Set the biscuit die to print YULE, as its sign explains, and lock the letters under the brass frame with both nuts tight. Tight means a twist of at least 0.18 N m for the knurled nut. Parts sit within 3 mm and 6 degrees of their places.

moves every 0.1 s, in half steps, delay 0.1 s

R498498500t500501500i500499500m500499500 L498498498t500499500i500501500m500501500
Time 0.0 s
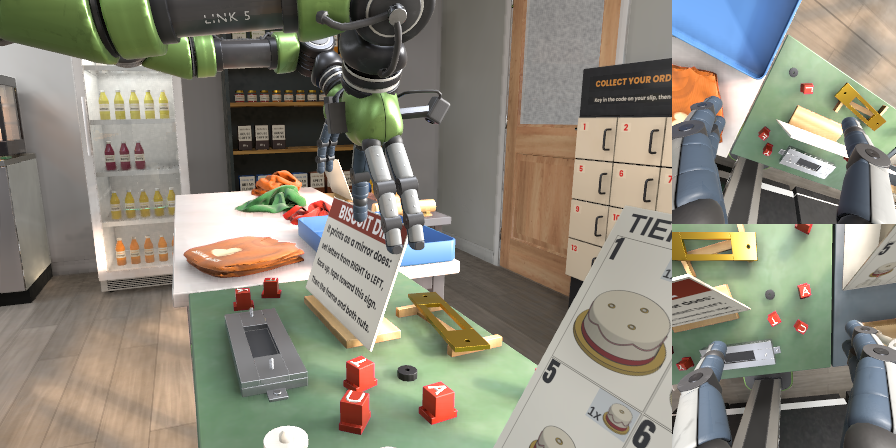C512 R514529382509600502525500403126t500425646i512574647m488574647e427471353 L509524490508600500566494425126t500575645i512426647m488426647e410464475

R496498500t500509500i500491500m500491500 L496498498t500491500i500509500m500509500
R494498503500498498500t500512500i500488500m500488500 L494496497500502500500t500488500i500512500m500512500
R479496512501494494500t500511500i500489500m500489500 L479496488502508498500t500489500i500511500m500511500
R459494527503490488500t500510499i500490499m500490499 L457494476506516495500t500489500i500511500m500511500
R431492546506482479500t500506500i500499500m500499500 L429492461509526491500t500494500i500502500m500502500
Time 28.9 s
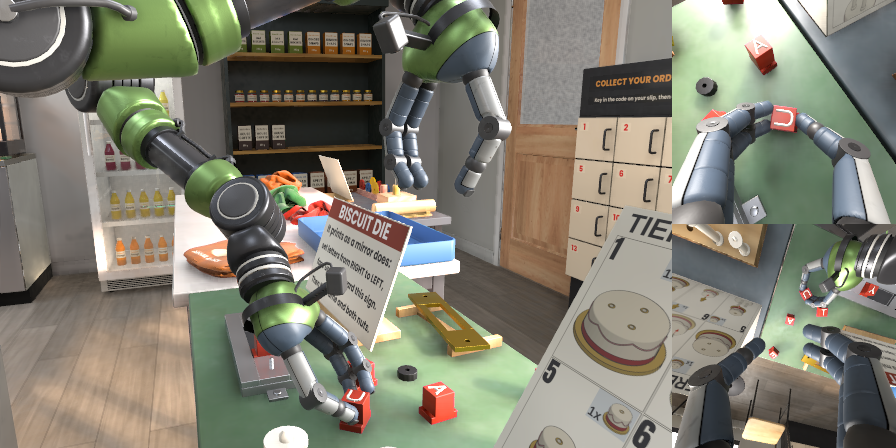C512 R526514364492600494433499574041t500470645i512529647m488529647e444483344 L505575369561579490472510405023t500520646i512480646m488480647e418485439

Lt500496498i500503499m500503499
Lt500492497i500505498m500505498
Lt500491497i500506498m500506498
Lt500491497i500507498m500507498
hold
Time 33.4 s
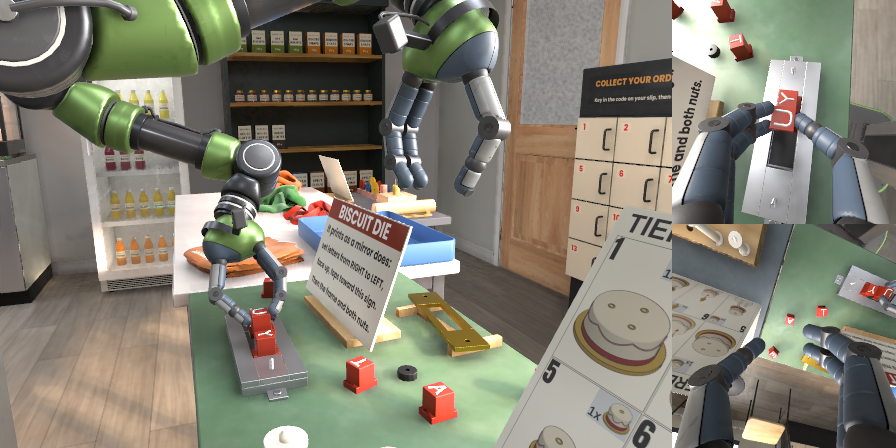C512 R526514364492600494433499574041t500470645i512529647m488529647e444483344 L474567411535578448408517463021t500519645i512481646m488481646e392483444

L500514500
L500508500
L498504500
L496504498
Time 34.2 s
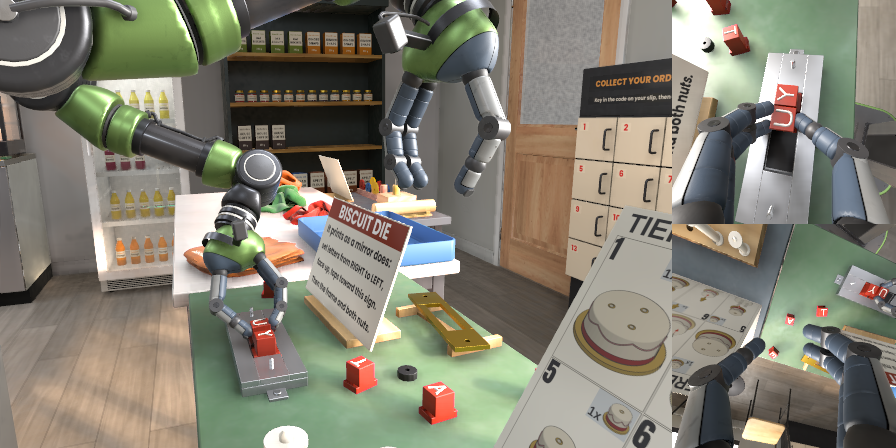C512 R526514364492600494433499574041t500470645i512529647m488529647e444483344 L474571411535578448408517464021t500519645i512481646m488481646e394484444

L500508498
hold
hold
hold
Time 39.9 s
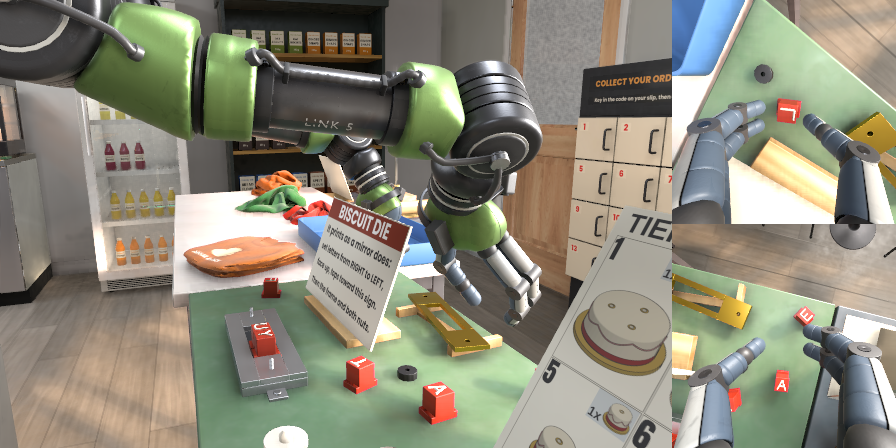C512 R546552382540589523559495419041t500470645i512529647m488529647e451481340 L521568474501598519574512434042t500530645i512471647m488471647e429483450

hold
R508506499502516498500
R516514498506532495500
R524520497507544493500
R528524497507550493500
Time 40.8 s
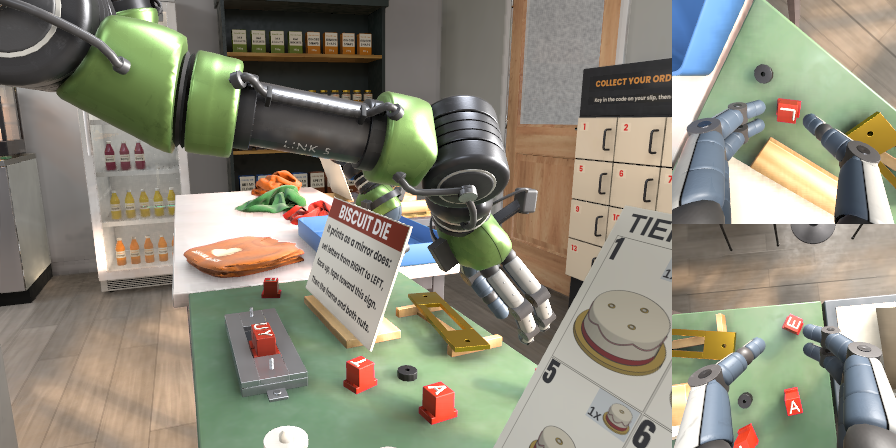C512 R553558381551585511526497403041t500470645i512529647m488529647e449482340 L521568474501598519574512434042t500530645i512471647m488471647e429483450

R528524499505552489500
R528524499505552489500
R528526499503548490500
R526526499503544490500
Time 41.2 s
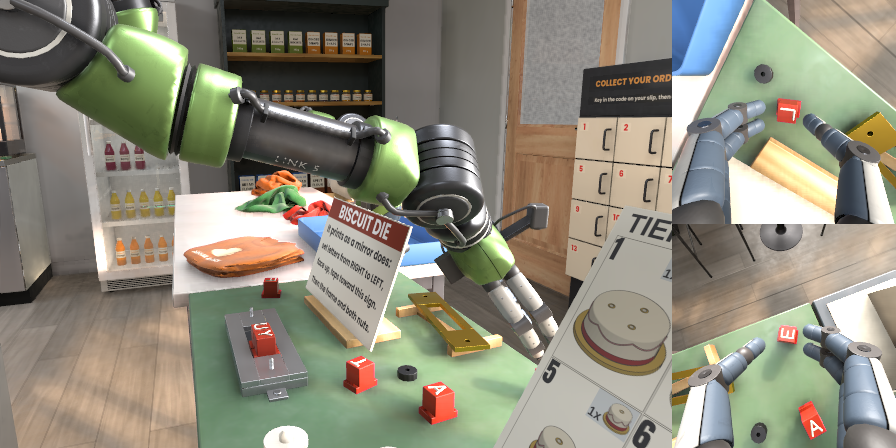C512 R558562380557582498498499400041t500470645i512529647m488529647e449482342 L521568474501598519574512434042t500530645i512471647m488471647e429483450

R520528500501532492500
R512528499501522494500
R506522499500512496500
R502514498
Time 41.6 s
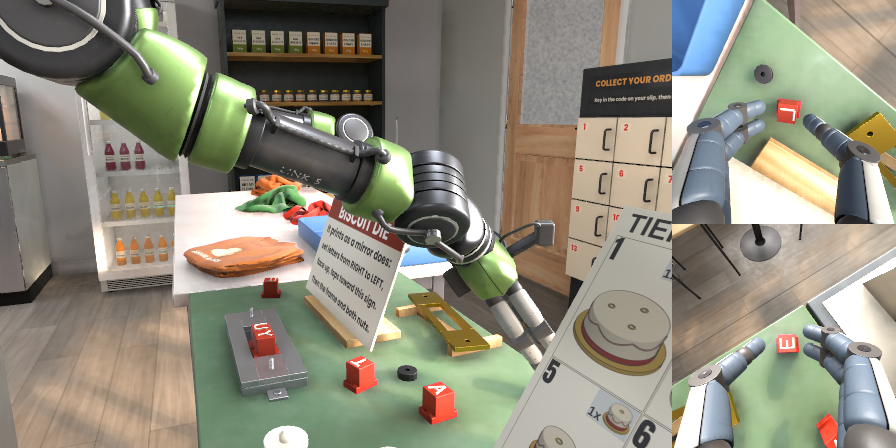C512 R561566380559580489481501402041t500470645i512529647m488529647e452481344 L521568474501598519574512434042t500530645i512471647m488471647e429483450

hold
hold
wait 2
L498502498
L500506498i500501500
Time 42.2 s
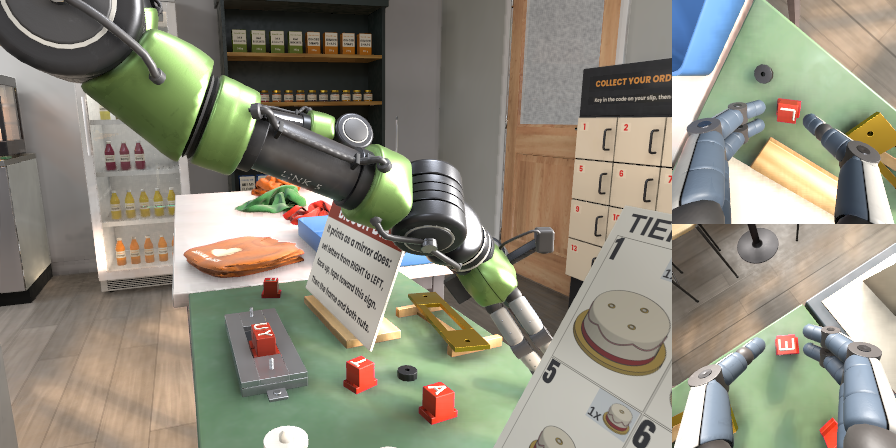C512 R561568380559580488479500402041t500470645i512529647m488529647e453480345 L521568474501598519574512434042t500530645i512471647m488471647e429483450

L500516498t500497499i500503499m500503499
L500526496t500498500i500502500m500503500
L500532496500500498500t500497500i500503500
L500532498t500494499i500505499m500504499
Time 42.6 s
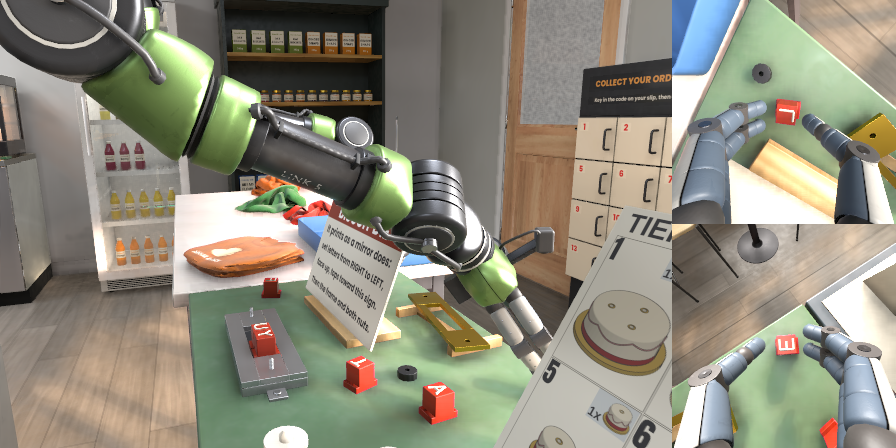C512 R561568380559580488479500402041t500470645i512529647m488529647e453480345 L521570474501598519574512434039t500528645i512473646m488473646e430483450

L498524498t500499500i500501500m500501500
L498514500t500501500i500499500m500499500
Lt500503501
Lm500499500
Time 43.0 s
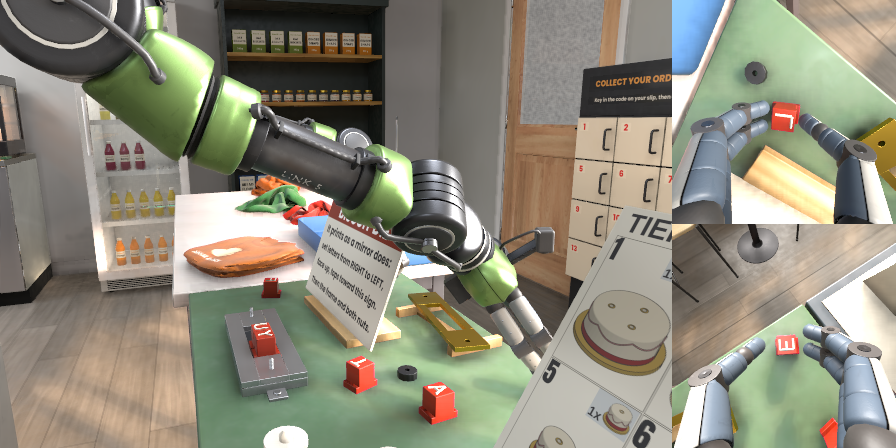C512 R561568380559580488479500402041t500470645i512529647m488529647e453480345 L522574473502598519574512434034t500526645i512475646m488475646e431483451

hold
Lt500496500i500504500m500504500
Lt500495500
Lt500495500i500505500m500504500
Lt500495500i500505500m500504500
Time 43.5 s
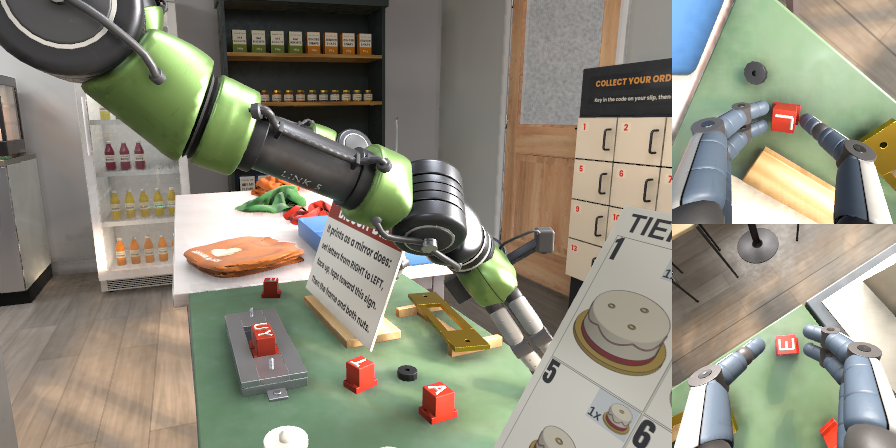C512 R561568380559580488479500402041t500470645i512529647m488529647e453480345 L521574474502598519574512434032t500525645i512476646m488476646e432483451

Lt500495500i500505500m500504500
Lt500495500i500505500m500504500
Lt500499500i500500501m500504500
Lt500499500i500501500m500501500
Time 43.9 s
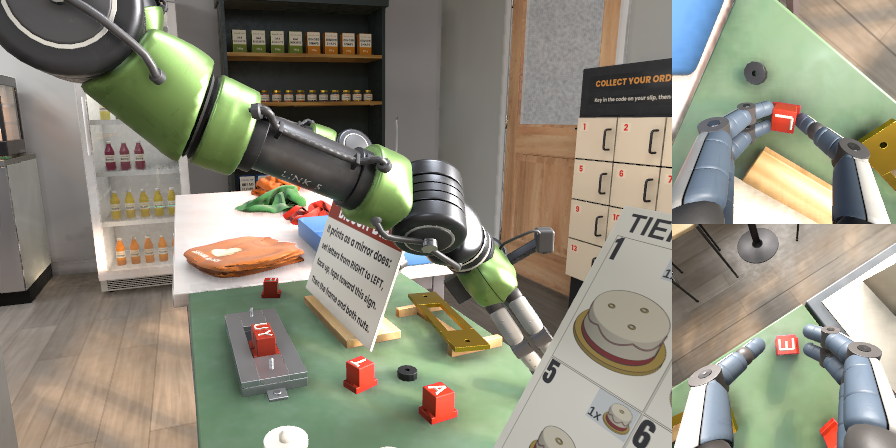C512 R561568380559580488479500402041t500470645i512529647m488529647e453480345 L522574474502598519574512434023t500520646i512480647m488480646e432483451

Lt500495498i500504498m500502499
Lt500492497i500507497m500504498
Lt500490496i500507497m500506498
Lt500491497
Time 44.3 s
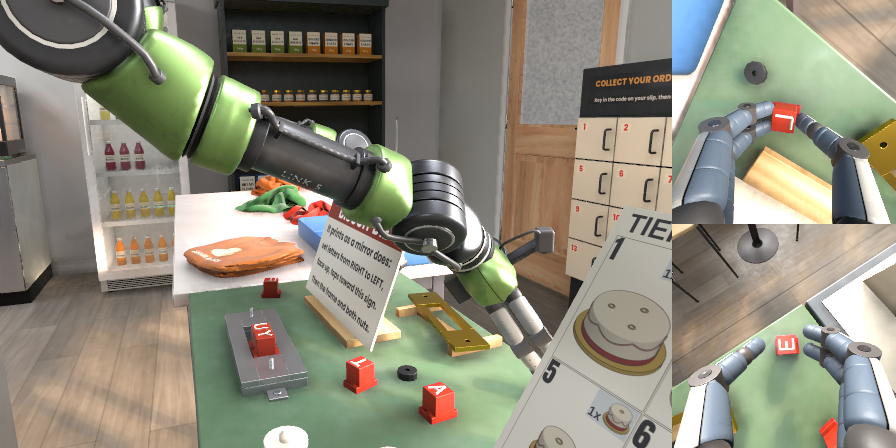C512 R561568380559580488479500402041t500470645i512529647m488529647e453480345 L521574474502598519574512434022t500520645i512481646m488480646e432483451

hold
Li500507498
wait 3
L498496498
L498488498
L498478498
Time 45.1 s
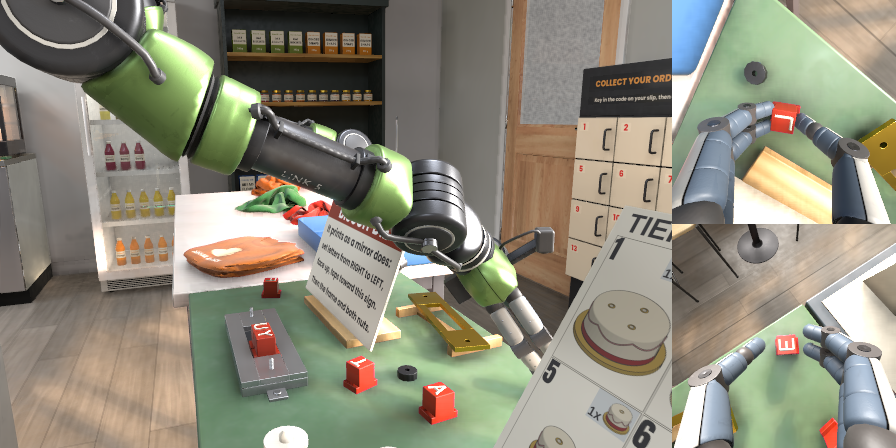C512 R561568380559580488479500402041t500470645i512529647m488529647e453480345 L522574474502598519574512434021t500519645i512481646m488480646e432483451

L498458498500502500500
L498440496500504500500
L499418488500512500500
L498402480500522500500
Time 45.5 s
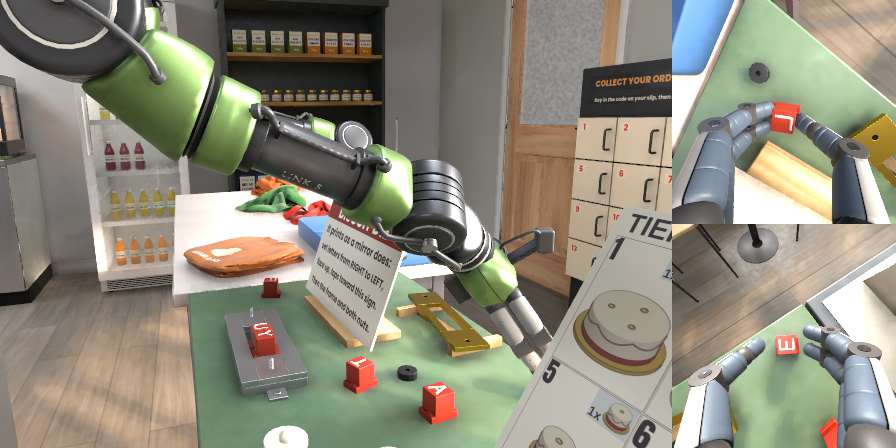C512 R561568380559580488479500402041t500470645i512529647m488529647e453480345 L521569473502598519574512433021t500519645i512481646m488480646e429483450

L497388470500534502500
L496378464500544502500
L494372458500550502500
L493370456500554500500
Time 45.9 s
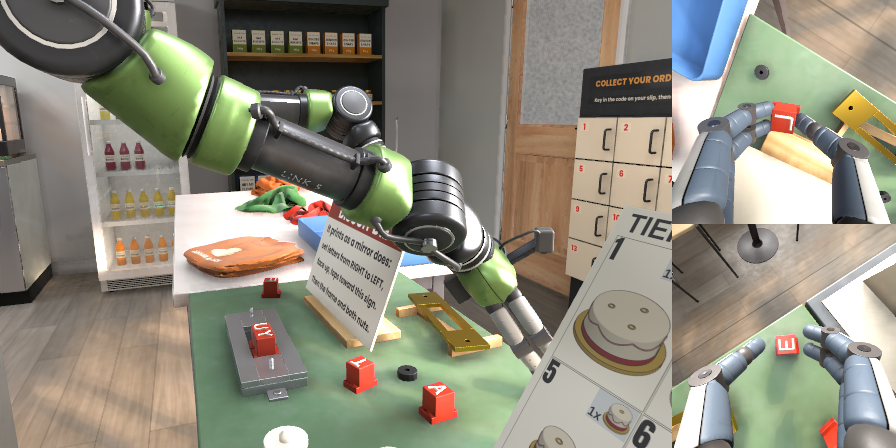C512 R561568380559580488479500402041t500470645i512529647m488529647e453480345 L521554470504598519563512423021t500519645i512481646m488480646e425484449

L495368456500554500500
L495368456500554500500
L491374457500554502500
L485386455502554502500
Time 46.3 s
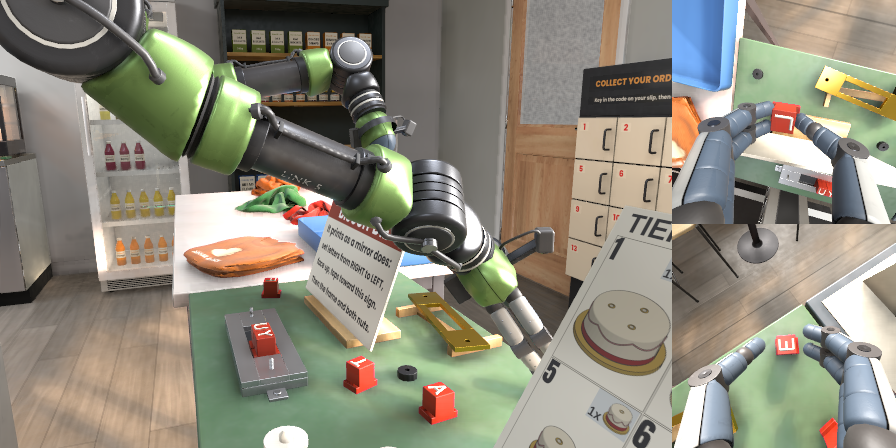C512 R561568380559580488479500402041t500470645i512529647m488529647e454480345 L521534463510598517539512409021t500519645i512481646m488480646e425484448

L471420451500554502500
L454456447500554500500
L435496441500554500500
L423522438500554500500
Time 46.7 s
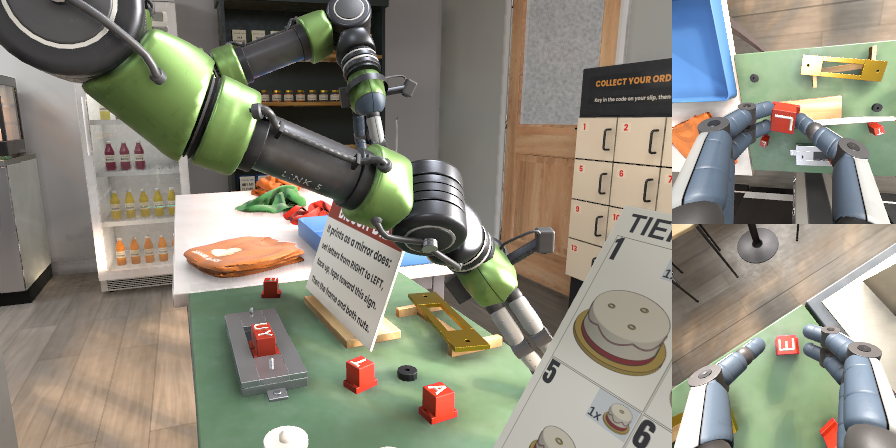C512 R561568380559580488479500402041t500470645i512529647m488529647e454480345 L518520456514598514511513402021t500519645i512481646m488480646e426484448

L415538437500554500500
L411546437500554500500
L411550437500554500500
L411550437500554500500
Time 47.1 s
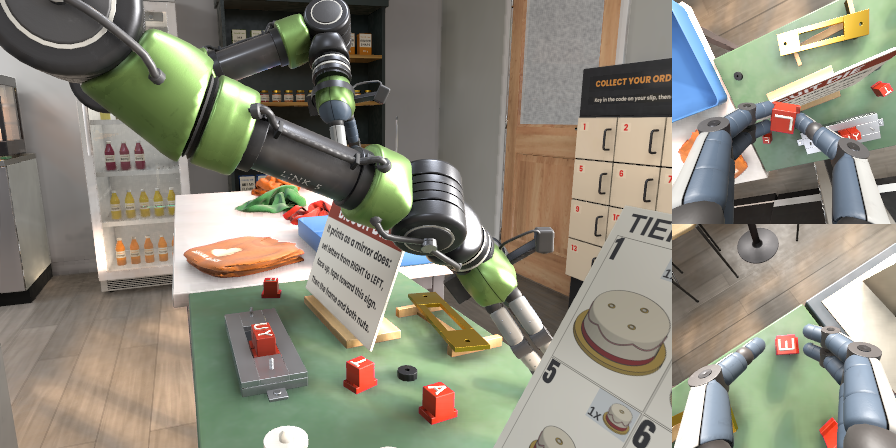C512 R561568380559580488479500402041t500470645i512529647m488529647e453480345 L506524446518598510483513402021t500519645i512481646m488480646e415485445

L411550435500554502500
L409550435498554502500
L411552437498554500500
L413552439498554500500
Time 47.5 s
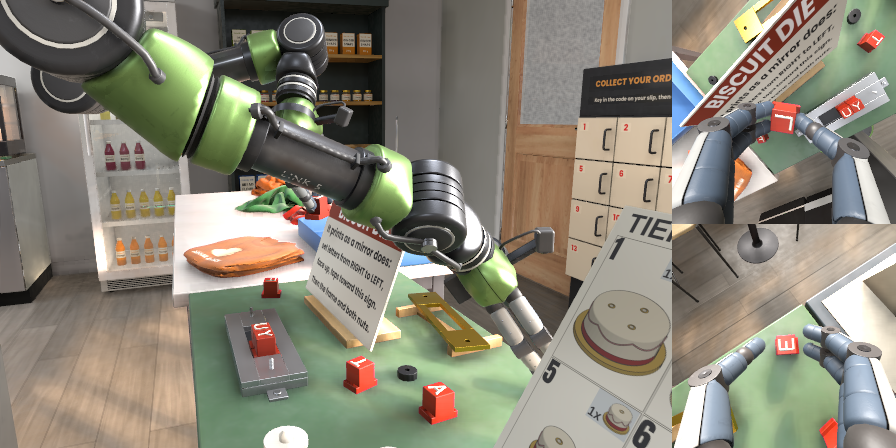C512 R561568380559580488479500402041t500470645i512529647m488529647e454480345 L492532437520598505456514411021t500519645i512481646m488480646e403485444

L423554442500554500500
L434556447500554500500
L450560451500554502500
L463562458498554502500
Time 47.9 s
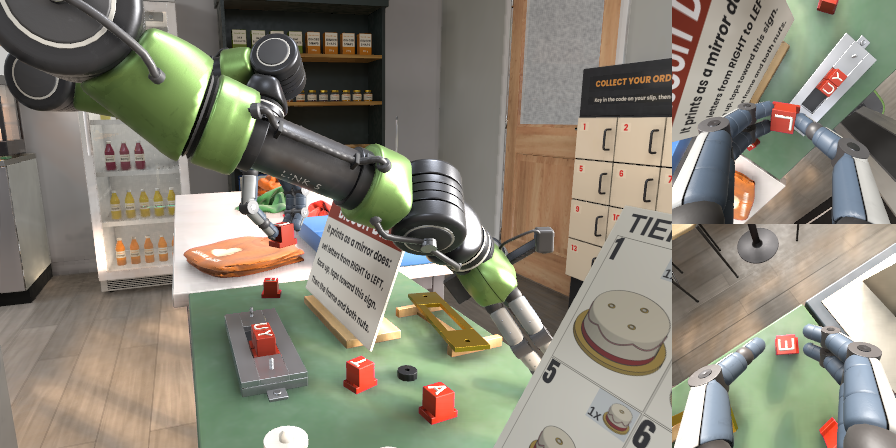C512 R561568380559580488479500402041t500470645i512529647m488529647e454480345 L480540427520598499432513428021t500519645i512481646m488480646e394484446

L471564459498552502500
L476564462498552502500
L478562464498548500500
L483558470500544500500
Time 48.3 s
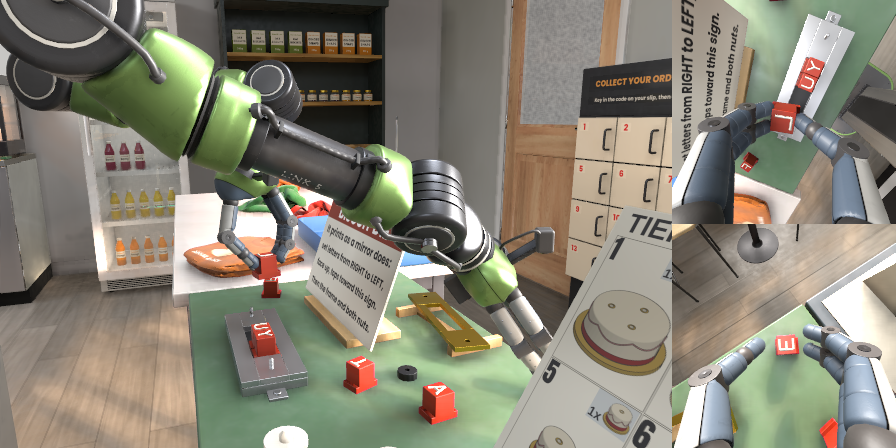C512 R561568380559580488479500402041t500470645i512529647m488529647e454480345 L476549422519598494416513447021t500519645i512481646m488480646e395484447

L487550477500532500500
L490540485500520500500t500493498m500507498
L493528493
L496516496
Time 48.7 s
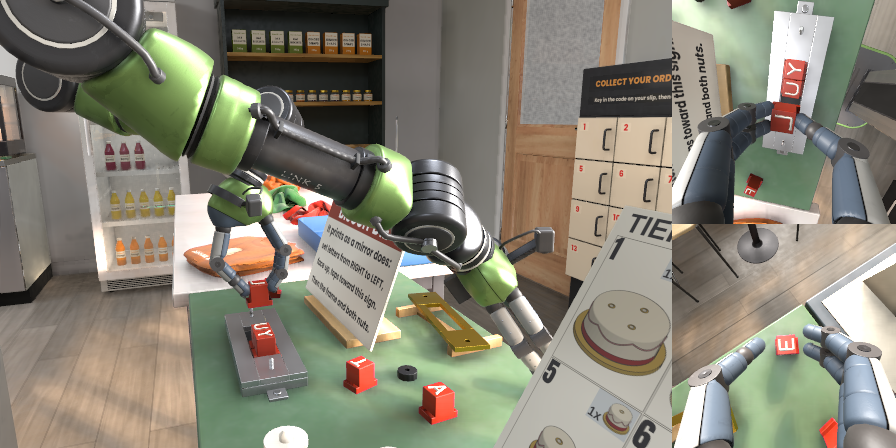C512 R561568380559580488479500402041t500470645i512529647m488529647e454480345 L473559417516598490406512467021t500519645i512481646m488480646e398484448

L498508498500502500500
hold
L498500500
hold
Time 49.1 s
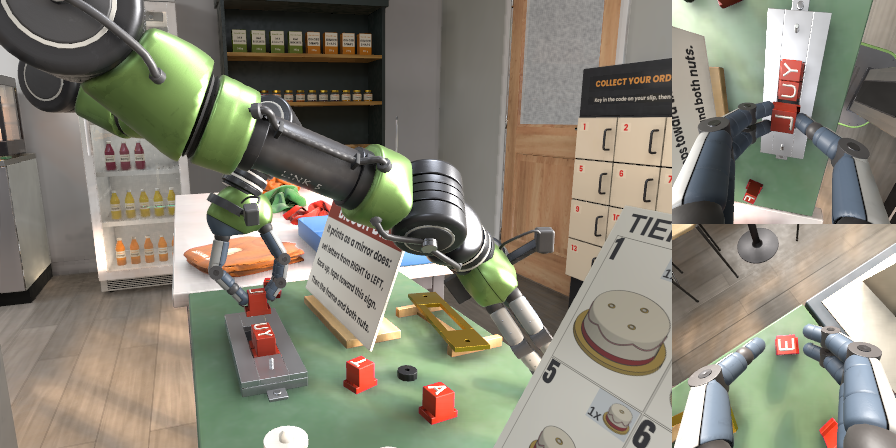C512 R561568380559580488479500402041t500470645i512529647m488529647e454480345 L473561416516598489406512469021t500519645i512481646m488481646e399484448

hold
L500502500
L500506500500498502500
L500518500
L498528500
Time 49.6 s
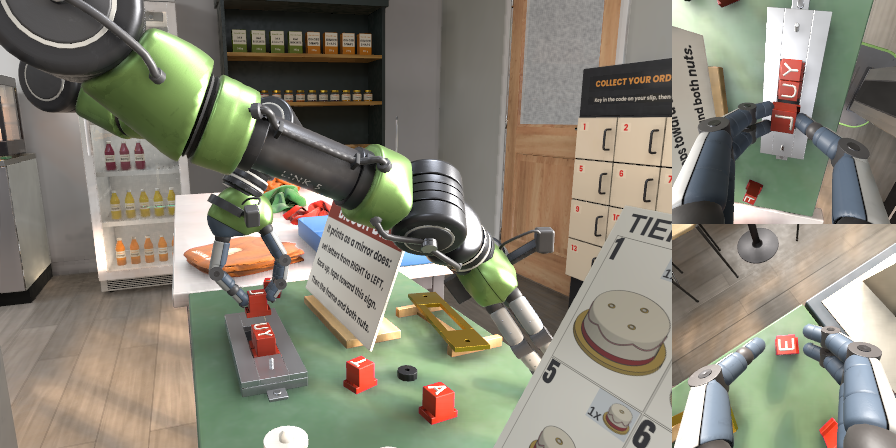C512 R561568380559580488479500402041t500470645i512529647m488529647e454480345 L473562416516598489406512469021t500519645i512481646m488481646e399484448

L498536500
L498538500
L498532500
L498524498
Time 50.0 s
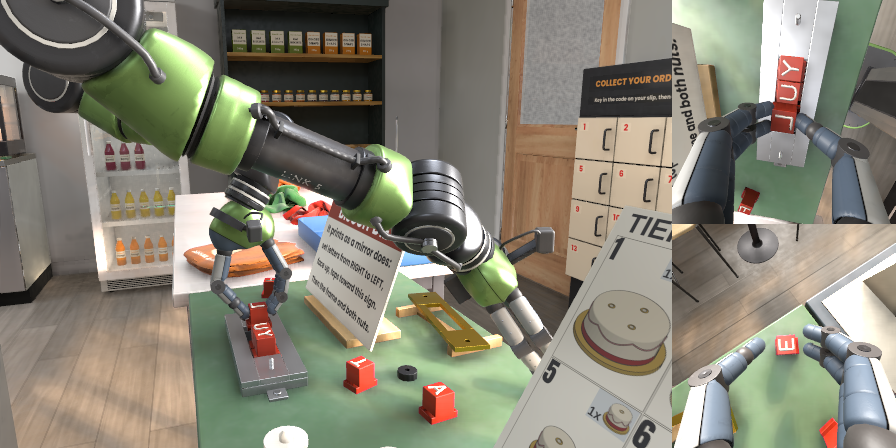C512 R561568380559580488479500402041t500470645i512529647m488529647e454480345 L473566416515598490406511468021t500519645i512481646m488481646e401485447

L498516500
hold
L498506500
L498504498
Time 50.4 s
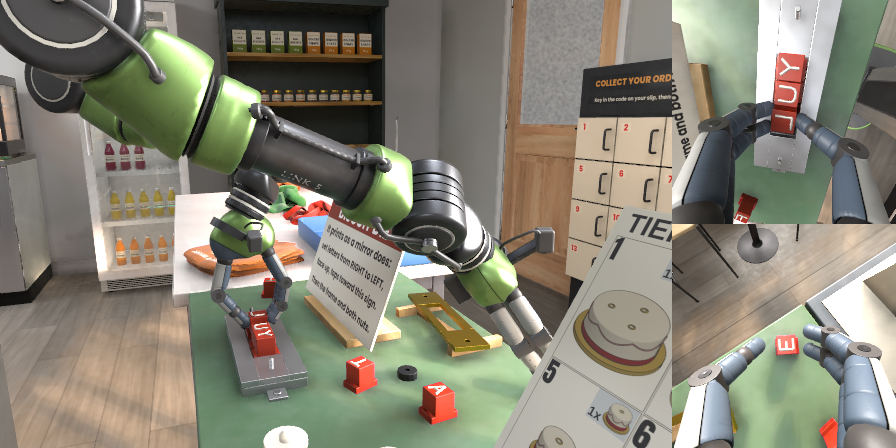C512 R561568380559580488479500402041t500470645i512529647m488529647e454480345 L473570416515598490406511468021t500519645i512481646m488481646e401485447

L498504498
L500506496
L500508496
L500508496
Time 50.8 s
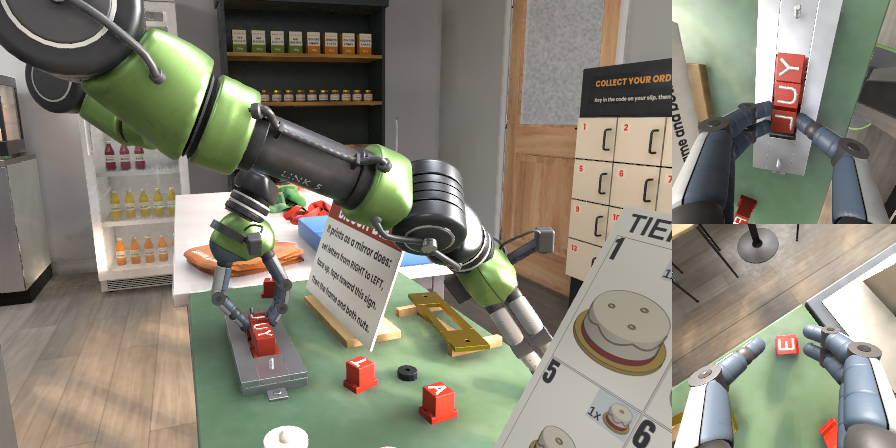C512 R561568380559580488479500402041t500470645i512529647m488529647e454480345 L473571416515598490406511468021t500519645i512481646m488481646e402485447

hold
hold
hold
L498500500
hold
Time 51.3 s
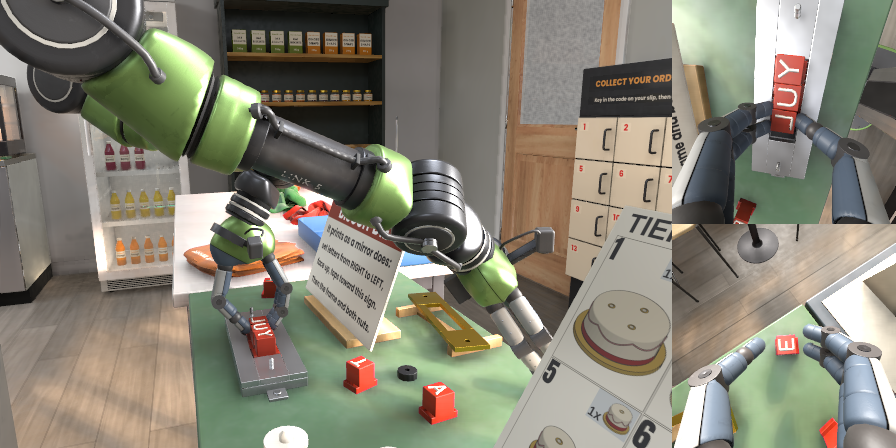C512 R561568380559580488479500402041t500470645i512529647m488529647e454480345 L473572416515598490406511468021t500519645i512481646m488481646e402485447

hold
Lt500496499i500503499m500503499
Lt500501500i500501500m500501500
Lt500502500i500498500m500498500
Lt500503500i500497500m500497500
Lt500503500i500496500m500496500
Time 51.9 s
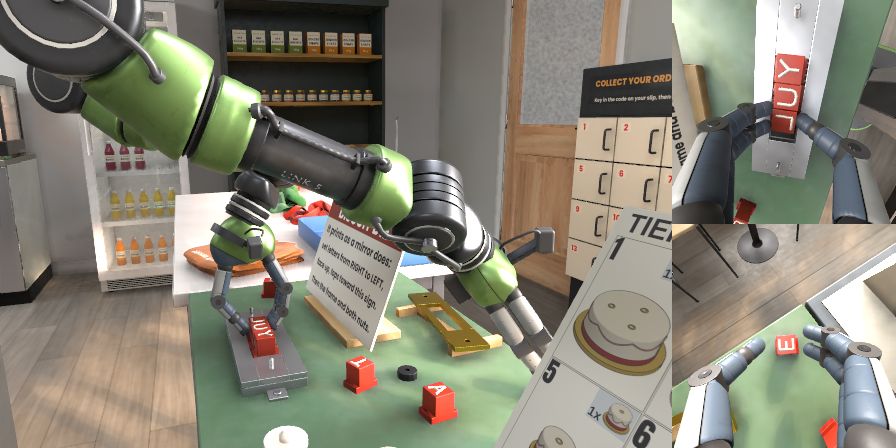C512 R561568380559580488479500402041t500470645i512529647m488529647e454480345 L473572416515598490406511468024t500521645i512480646m488480646e402485447

Lt500506500i500494500m500494500
hold
Lt500504500i500496500
hold
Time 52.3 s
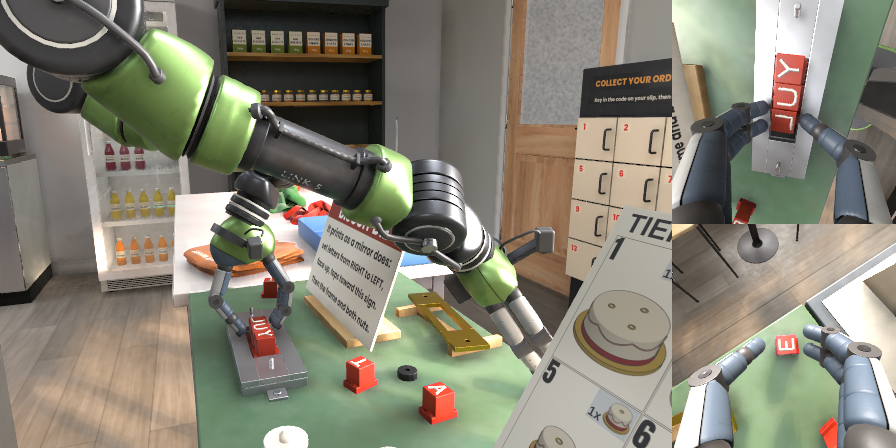C512 R561568380559580488479500402041t500470645i512529647m488529647e454480345 L473572416515598490406511468035t500527645i512475646m488474646e402485447

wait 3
R498500500 L498496498
R498502498 L498492498
R498510498t500502500i500498500m500498500 L498482500
R498520496t500506499i500496499m500496499 L500472500
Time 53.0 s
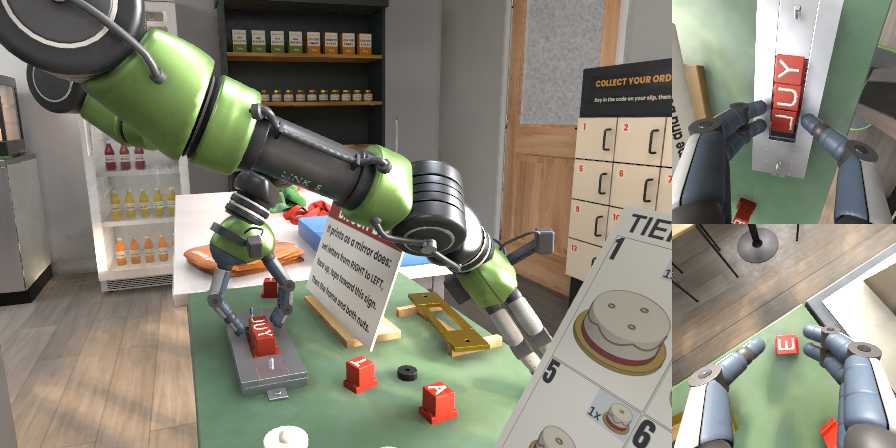C512 R561568380559580488479500402041t500470645i512529647m488529647e454480345 L473571416515598490406511468037t500528645i512473646m488473646e402485447

R500528498500502500500t500502500i500499500m500499500 L502462502502506498500t500509500i500491500m500491500
R500532498t500505499i500496499m500496499 L506456503504514496500t500517500i500483500m500483500
R498528500t500499500i500500501m500500501 L509458507505524493500t500516500
R498518498 L511464509505530493500m500489500
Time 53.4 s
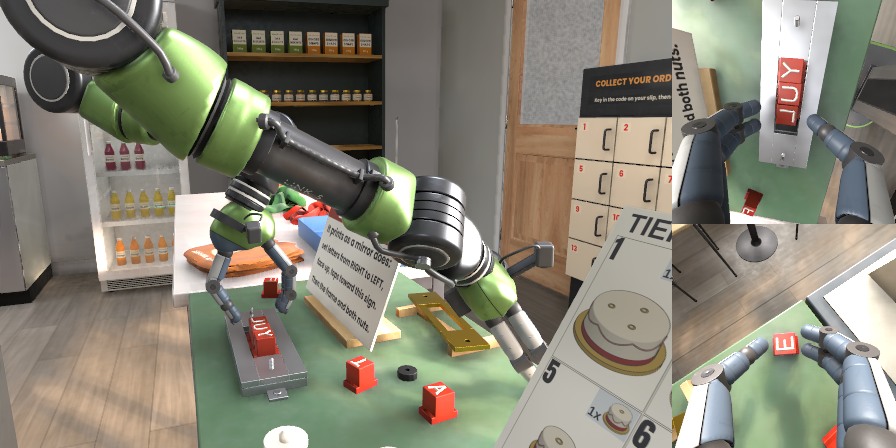C512 R561572380559580487479500402034t500475645i512526646m488526646e457479346 L474566416516598490405513472057t500538646i512463647m488464647e401485447

Rt500503501i500496501m500496501 L511474509505530493500
R498504498i500495500m500495500 L511482507505524493500
Ri500494499m500494499 L506490503504516496500
Rt500505500i500494500m500494500
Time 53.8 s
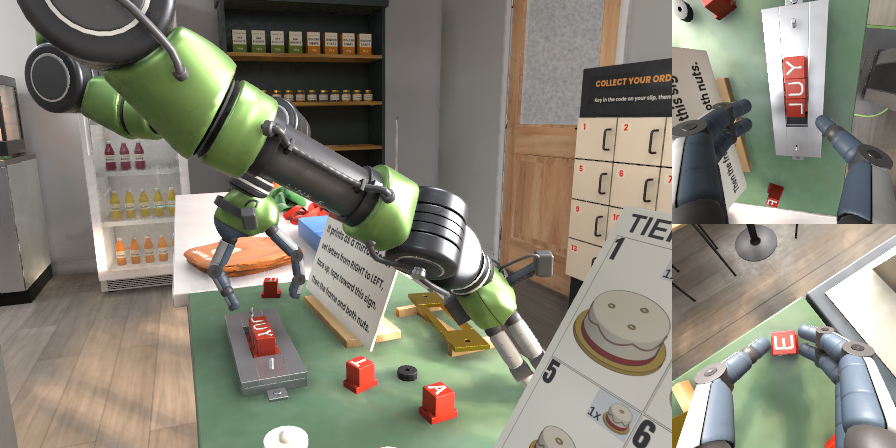C512 R561574380559580487478500402029t500477646i512523647m488523647e459478347 L476562417518598490402517487071t500544645i512457646m488457646e401485447

R498498500t500506500i500494500m500494500
Rt500506500 L500498500
Rt500502499i500499499m500499499
Rt500505498i500496498m500496498
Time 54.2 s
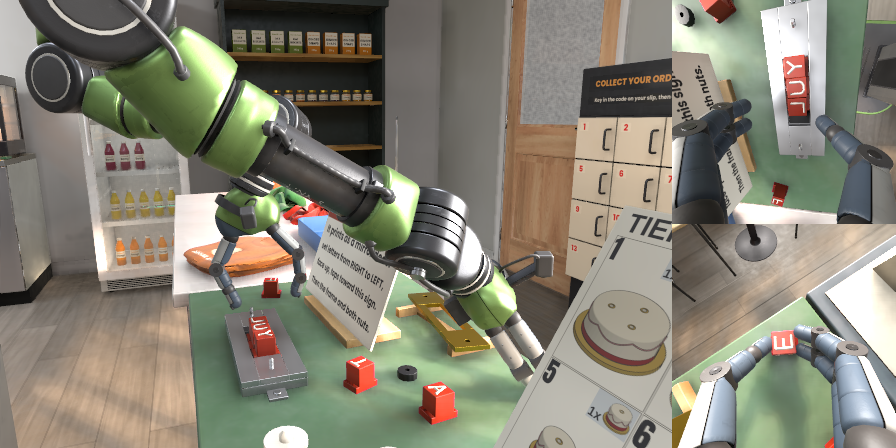C512 R561574380559580487478500402022t500480646i512519647m488519647e459478347 L476561418518598490402517489071t500545645i512457646m488456646e402485447

Rt500508496i500494497m500494497
Rt500509497i500493498m500492498
Ri500493498 L498498500500502498500
R498492500 L498498498500508498500
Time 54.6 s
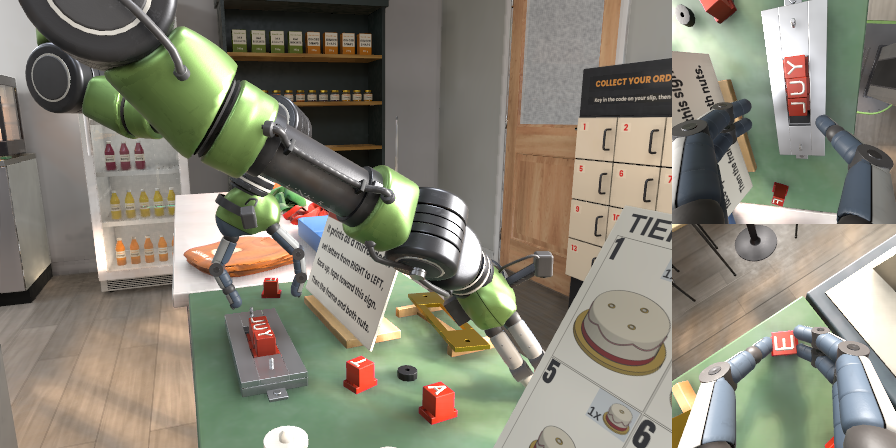C512 R561574380559580487478500402021t500481645i512519646m488519647e459478347 L476561418518598490402517489071t500545645i512457646m488456646e402485447

R498484500 L498494498502516496500
R498470500500498500500 L500490496502526496500
R496454500 L499488494503536494500
R488446501500492500500 L501486494503544492500
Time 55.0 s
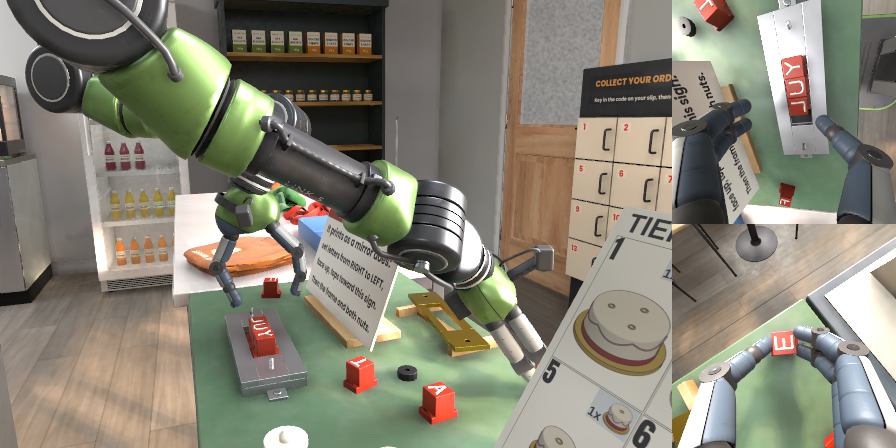C512 R561572380559580487479500402020t500481645i512519646m488519647e458479346 L476560417519598489402519498071t500545645i512457646m488456646e401485447

R478446502500482500500 L501484494503550490500
R464458504500472500500 L501482494503552490500
R452470507500460500500 L501482494501552490500
R445480510500454500500 L501482494501552490500
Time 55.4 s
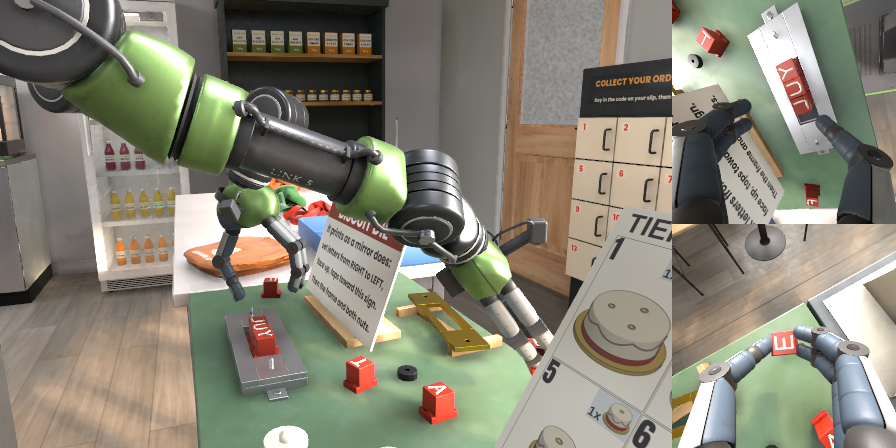C512 R558565380560580493488500401020t500481645i512519646m488519647e450481343 L477558416521597485406524523071t500545645i512457646m488456646e401485448

R441484512502448498500 L499484494501552490500
R439486513502446498500 L499484494499552490500
R439488513502446500500 L501484494499552490500
R437488515500446500500 L501482494497552490500
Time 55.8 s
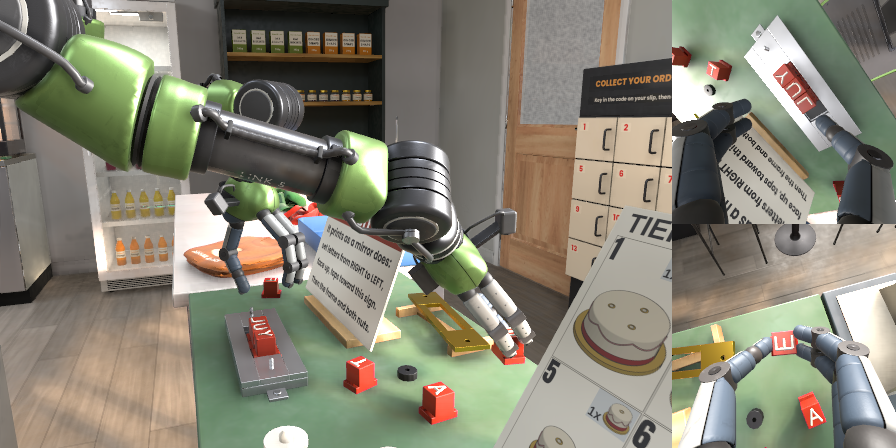C512 R549562383560580509515500401020t500481645i512519646m488519647e443483340 L477556415521596479417529548071t500545645i512457646m488456646e400485449

R437490515500446500500 L503482494497552490500
R433488517500446500500 L503482494497552490500
R430488522502446500500 L508480495497552490500
R424486526502446500500 L520472502497554492500
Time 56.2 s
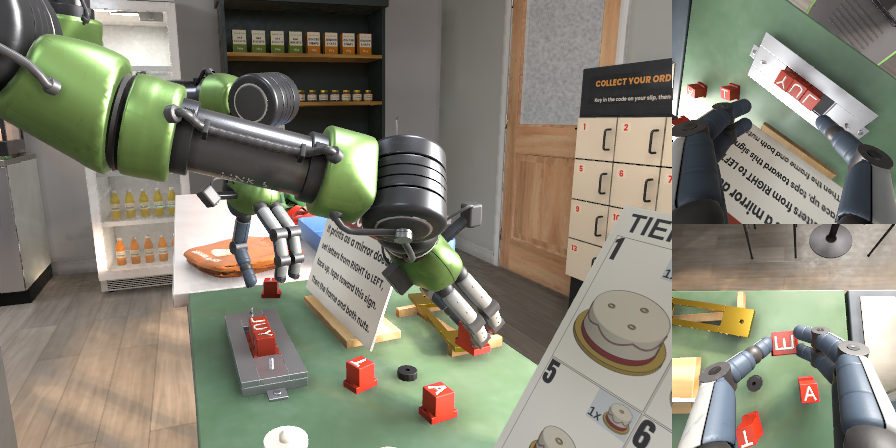C512 R540561385555580526543500410020t500481645i512519646m488519647e439484338 L478553414519594472435533568071t500545645i512457646m488456646e399484449

R421486531502446500500 L541460510500554496500
R417486533500446500500 L567446521502552498500
R417486533500446500500 L590434529506552499500
R417486535500446500500 L602426535508552501500
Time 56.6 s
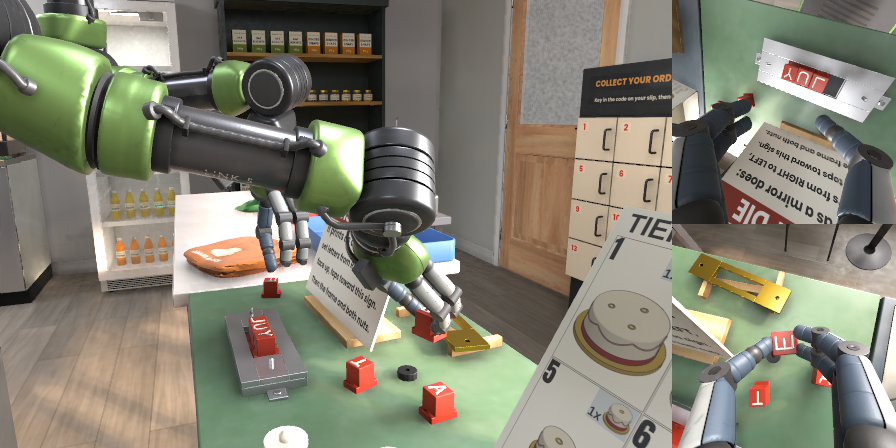C512 R527559391545579541567500425020t500481645i512519646m488519647e435485337 L484547415512594467458535584071t500545645i512457646m488456646e402485448

R415486535500446500500 L611422538510552501500
R415486535500446502500 L613420538510554501500
R415486535500446502500 L613418540510554501500
R416486537500446502500 L613418540510554499500
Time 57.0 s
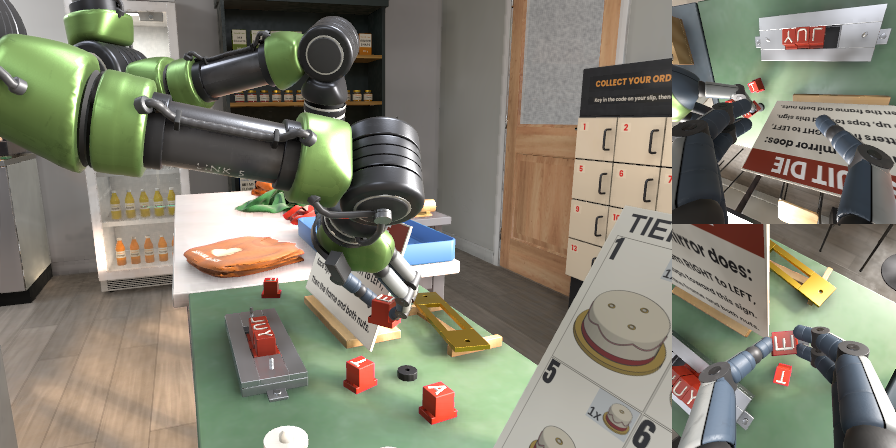C512 R515557396532579552585500447020t500481645i512519646m488519647e433485337 L501535421502595469483531594071t500545645i512457646m488456646e417485443

R414488537500446500500 L613418540512552499500
R412492542500446500500 L615418540512552497500
R411496548500446500500 L615418538512552497500
R407500552500446500500 L613418538510552495500
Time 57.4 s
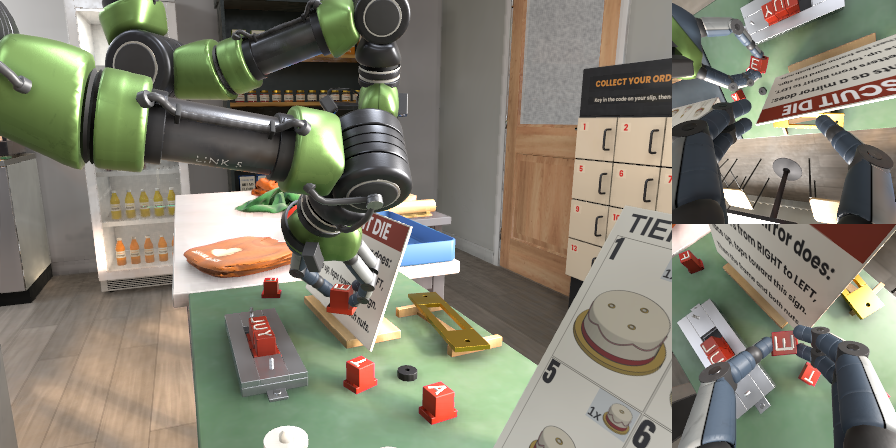C512 R501555403516579559596500473020t500481645i512519646m488519647e431485337 L519523427495597475510526596071t500545645i512457646m488456646e435482440

R404504559500446500500 L611422536510552495500
R402508561500446500500 L600440533510552495500
R402508563500446500500 L583470527510554495500
R406510560500448500500 L558512516509554493500
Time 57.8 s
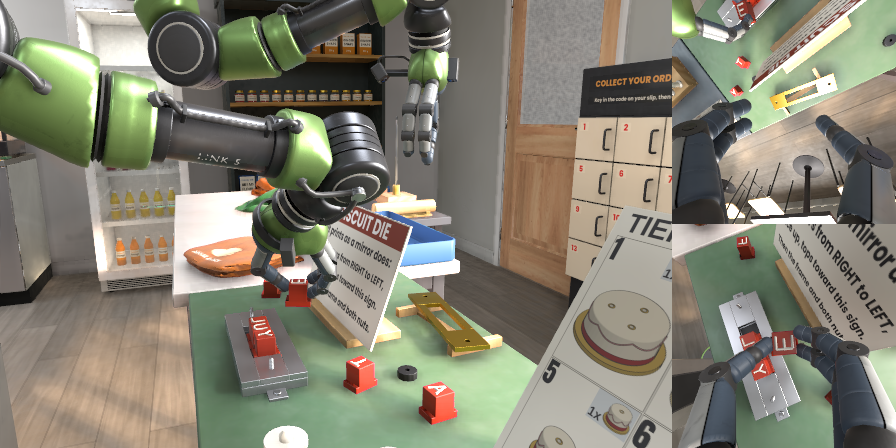C512 R486556412499580561600500502020t500481645i512519646m488519647e432485339 L536512433490598482537521591071t500545645i512457646m488456646e450477439

R415512553500454500500 L535552504509552491500
R430516542500462500500 L516584496509552491500
R453518529500474500500 L505604491507552491500
R472518517 L501612488507552491500
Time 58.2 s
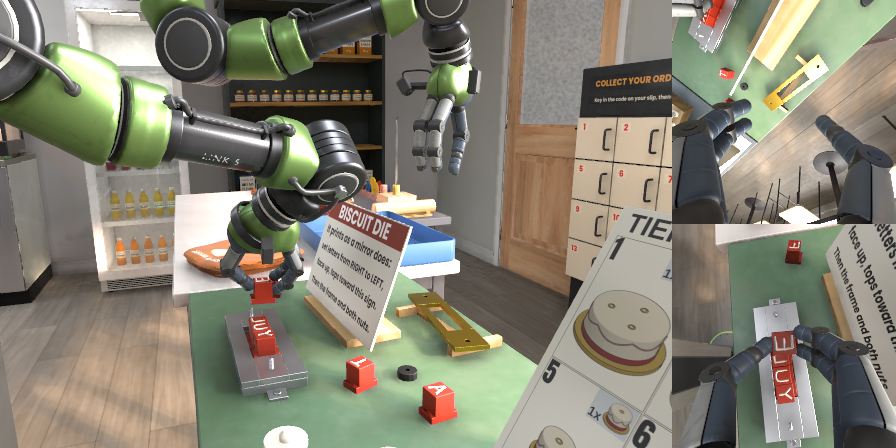C512 R474558420485580559597500525020t500481645i512519646m488519647e434485342 L542520434489599489561515578071t500545645i512457646m488456646e453475439

R487514507 L500616486505552489500
L500616486505552489500
L499616488505552489500
R498500500 L499616488505552489500
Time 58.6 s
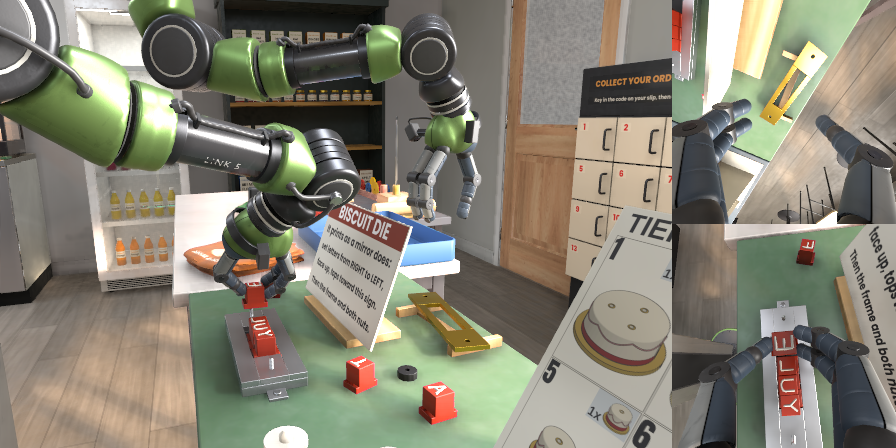C512 R471560421482580558596500529020t500481645i512519646m488519647e435484344 L543538432491600495581510558071t500545645i512457646m488456646e448477439

L499616488503552488500
L499614490503552488500
Rm500492497 L497612490501550488500
L497600492501542490500
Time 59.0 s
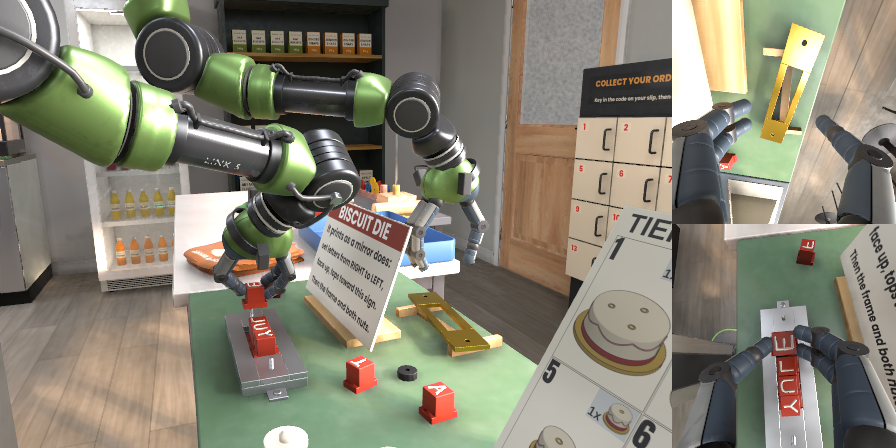C512 R471561421482580558596500530020t500481645i512519646m488519647e435484344 L543556431496600499594504533071t500545645i512457646m488456646e446478439

L497584494501532492500
L498560496
L498536496500510496500
hold
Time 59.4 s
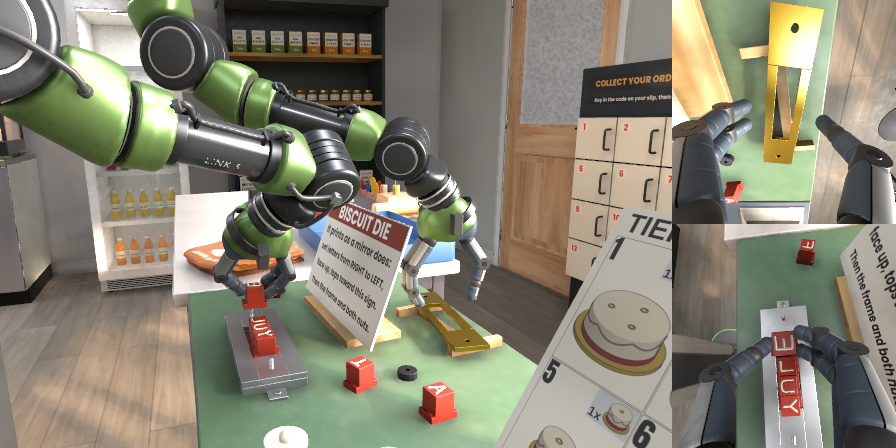C512 R471561421482580558596500529020t500481645i512519646m488518647e435484344 L543569430499600500599501517071t500545645i512457646m488456646e447478439

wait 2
L498498500
hold
L498500500
L498504500
